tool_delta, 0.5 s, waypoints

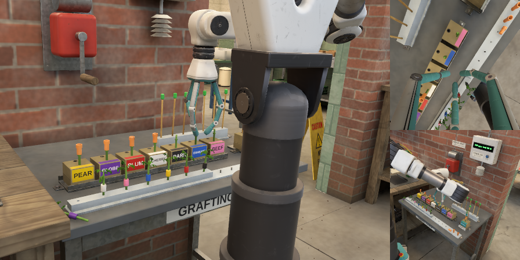R 27 285 1032, 0 100 0, 60 0 -80, 28, tips 0 -21 200, 18 10 200, -17 10 199. Camera 401, 1 27 96, 100 -5 0

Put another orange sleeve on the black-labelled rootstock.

R702560544500500500501t500500500i500500500m500500500
